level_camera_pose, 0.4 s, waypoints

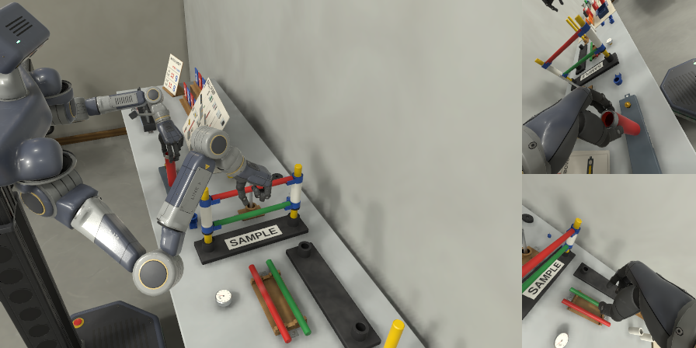R -3 668 808, 0 100 0, 93 0 37, 17, tips 15 24 124, 15 70 125, 6 44 74, -10 40 66, -22 39 59. L -334 857 1286, 0 100 0, -60 0 80, 28, tips 24 -24 124, 24 -68 125, 4 -66 125, -10 -41 58, -21 -40 53. Base. Camera 1012, 1 59 81, 100 -2 0
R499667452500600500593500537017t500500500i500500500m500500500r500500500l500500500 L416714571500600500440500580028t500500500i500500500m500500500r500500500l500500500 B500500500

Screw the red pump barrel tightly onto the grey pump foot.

Rt499499500l500500499 L416714571499600500441499581038t500505500i500494500m500495500r500500501l500500501
